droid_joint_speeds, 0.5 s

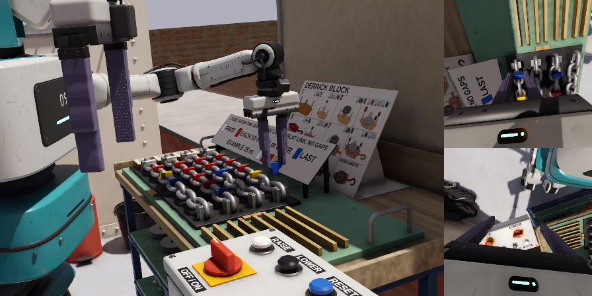R joints 144 57 -100 120 -47 106 -114, 289 -235 329, 0 0 -100, 0 100 0, 128. L joints 79 59 -67 87 -96 103 -36, 496 384 125, 0 0 -100, -88 -47 0, 33. Torso joints 370. Base. Camera 470 -797 454, -8 97 -24, 99 7 -8

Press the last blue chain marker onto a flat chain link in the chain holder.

[0.00, 0.00, 0.00, 0.00, 0.00, 0.00, 0.00, 0.00, -0.08, 0.15, 0.00, 0.01, 0.00, -0.08, -0.14, 1.00, 0.000, 0.000, 0.000, 0.000]
